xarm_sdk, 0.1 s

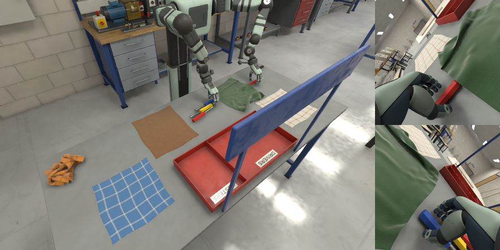R 464 -128 23, 0 -1 -100, 100 6 0, 40, tips 13 13 104, 17 65 106, 4 66 105, -11 66 103. L 474 236 23, 0 0 -100, -100 -4 0, 39, tips 12 -13 104, 18 -65 105, 4 -65 105, -11 -66 102. Base. Camera 1146 -794 770, -57 39 -72, 58 82 -1
right.set_servo_cartesian([463.5, -128.1, 23.0, -179.9, 0.3, 93.7])
right.set_gripper_position(423)
right.move_thumb(12.6, 12.9, 104.4)
right.move_index(17.4, 65.3, 105.7)
right.move_middle(3.6, 65.9, 105.4)
right.move_ring(-10.8, 66.2, 102.5)
left.set_servo_cartesian([474.5, 235.5, 23.0, 179.9, 0.0, -87.7])
left.set_gripper_position(415)
left.move_thumb(12.3, -13.3, 104.3)
left.move_index(17.7, -65.3, 105.3)
left.move_middle(3.8, -65.3, 105.4)
left.move_ring(-10.7, -65.9, 101.8)
base.move(0.0, 0.0, 0.0)

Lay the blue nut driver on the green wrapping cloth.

right.set_servo_cartesian([462.8, -128.8, 18.3, -179.9, 0.4, 93.7])
right.move_thumb(12.8, 13.3, 104.4)
right.move_index(17.4, 64.7, 105.7)
right.move_middle(3.7, 65.1, 105.3)
right.move_ring(-10.8, 65.6, 102.5)
left.set_servo_cartesian([474.4, 235.3, 18.1, 179.8, 0.0, -87.8])
left.set_gripper_position(417)
left.move_thumb(12.4, -13.4, 104.3)
left.move_index(17.7, -65.0, 105.3)
left.move_middle(3.8, -65.4, 105.3)
left.move_ring(-10.7, -65.6, 101.8)
base.move(-0.1, 0.2, 0.0)
